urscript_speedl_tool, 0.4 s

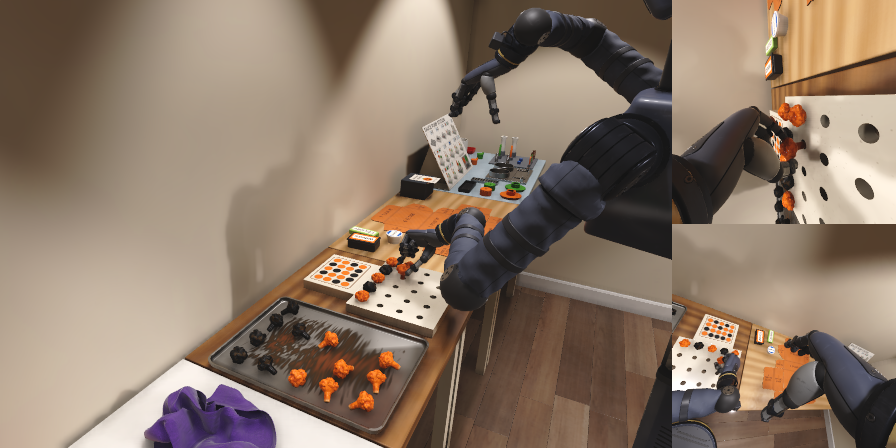R 330 197 1118, 0 100 0, -66 0 75, 96, tips 15 -12 123, 21 106 124, 4 106 125, -13 107 122, -28 104 102. L 191 610 1122, -62 74 -28, 40 -1 -92, 20, tips 15 -22 124, 16 -70 125, 7 -45 62, -10 -43 56, -22 -42 51. Base. Camera 673, 0 40 92, 100 -1 0

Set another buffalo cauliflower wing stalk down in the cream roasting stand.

speedl(in_tool([0.000, 0.000, 0.000, 0.00, 0.00, 0.00]), a=5) # right
rq_move(0) # right
set_thumb([0.000, 0.000, 0.000]) # right
set_index([0.000, 0.000, 0.000]) # right
set_middle([0.000, 0.000, 0.000]) # right
set_ring([0.000, 0.000, 0.000]) # right
set_little([0.000, 0.000, 0.000]) # right
speedl(in_tool([0.023, -0.001, 0.024, 0.00, 0.00, 0.00]), a=5) # left
rq_move(241) # left
set_thumb([-0.001, 0.009, 0.002]) # left
set_index([-0.002, -0.009, 0.001]) # left
set_middle([0.000, 0.000, 0.000]) # left
set_ring([0.000, 0.000, 0.000]) # left
set_little([0.000, 0.000, 0.000]) # left
set_base([0.000, 0.000, 0.000])
